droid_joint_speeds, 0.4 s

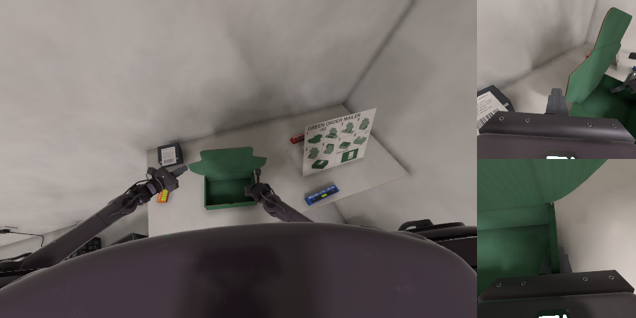R joints -3 21 -44 85 11 -49 39, 422 -116 822, 45 0 -89, 1 -100 0, 9. L joints 1 55 -43 86 -2 24 38, 494 218 963, 67 -67 -33, -71 -71 0, 0. Torso joints 939. Base. Head -5 59. Camera 121 -4 1635, 51 -5 -86, -9 -100 0

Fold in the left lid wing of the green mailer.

[0.00, 0.00, -0.01, 0.01, 0.01, 0.00, 0.00, 1.00, -0.01, -0.09, -0.01, 0.05, 0.02, -0.11, -0.05, 1.00, 0.000, 0.000, 0.000, 0.000, 0.00, 0.00]
